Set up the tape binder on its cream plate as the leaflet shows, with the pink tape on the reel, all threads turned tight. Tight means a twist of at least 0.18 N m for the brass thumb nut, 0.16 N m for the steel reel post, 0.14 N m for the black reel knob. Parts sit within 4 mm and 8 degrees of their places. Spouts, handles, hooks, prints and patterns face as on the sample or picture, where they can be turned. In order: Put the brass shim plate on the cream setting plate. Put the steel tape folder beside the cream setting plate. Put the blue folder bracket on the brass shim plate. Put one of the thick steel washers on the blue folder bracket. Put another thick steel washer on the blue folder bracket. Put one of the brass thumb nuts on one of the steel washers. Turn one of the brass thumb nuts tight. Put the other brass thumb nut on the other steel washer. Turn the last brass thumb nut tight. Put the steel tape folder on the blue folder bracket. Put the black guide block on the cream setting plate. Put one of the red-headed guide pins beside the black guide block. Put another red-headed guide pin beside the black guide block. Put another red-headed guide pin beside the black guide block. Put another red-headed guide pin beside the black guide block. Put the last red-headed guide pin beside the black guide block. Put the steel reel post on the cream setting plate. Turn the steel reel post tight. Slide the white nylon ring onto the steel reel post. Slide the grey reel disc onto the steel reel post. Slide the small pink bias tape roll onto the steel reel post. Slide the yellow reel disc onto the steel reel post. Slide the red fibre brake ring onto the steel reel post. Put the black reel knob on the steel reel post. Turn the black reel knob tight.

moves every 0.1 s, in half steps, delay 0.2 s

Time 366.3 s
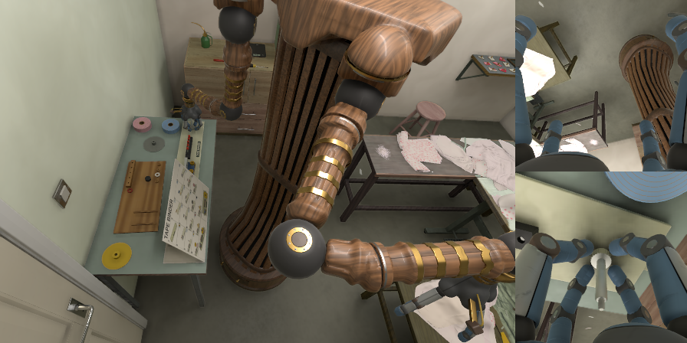C552 R425826583500600500536500593036t500472679i528500679m500528679r473500679e489721509 L631684296500600500409500459195t500610679i610500679m500390679r390500679e528625301

R504500502500406500500
R500500500498406499500e502500505
R500500500498406499500
R500500500500406500500
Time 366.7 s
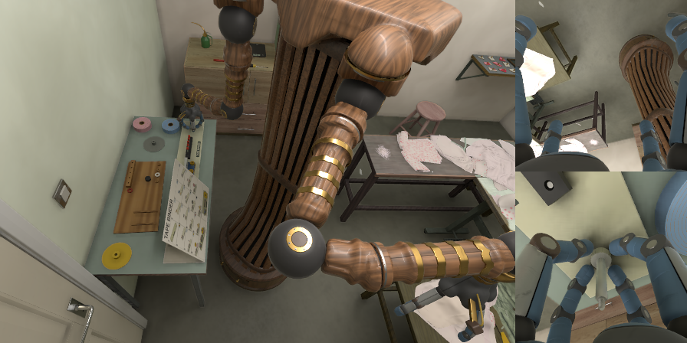C552 R425826583500600501464499593036t500472679i528500679m500528679r473500679e490720510 L631684296500600500409500459195t500610679i610500679m500390679r390500679e528625301

R503500504500406500500
R501500503500406500500e505498507
R501500503500404500500
R500500500500402500500
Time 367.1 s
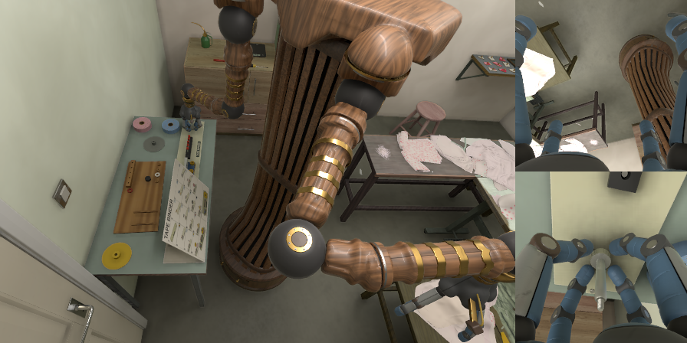C552 R425826583500600500416500554036t500472679i528500679m500528679r473500679e491720512 L631684296500600500409500459195t500610679i610500679m500390679r390500679e528625301

R502500501500402500500
R502500501500400500500e512496512
R501500503500398500500
R502500501500398500500e518494522
